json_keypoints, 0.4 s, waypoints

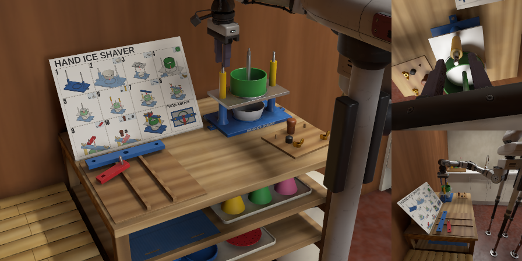R 815 34 223, 1 0 -100, 100 4 1, 36. Camera -430 697 740, 80 -36 -47, -43 -90 -2
{"arm": {"points": [814.3, 33.8, 342.7, 787.2, 33.1, 222.5, 843.1, 35.3, 222.9]}}

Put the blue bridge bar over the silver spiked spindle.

{"arm": {"points": [807.0, 65.8, 394.6, 777.8, 64.8, 274.4, 837.6, 67.2, 274.8]}}
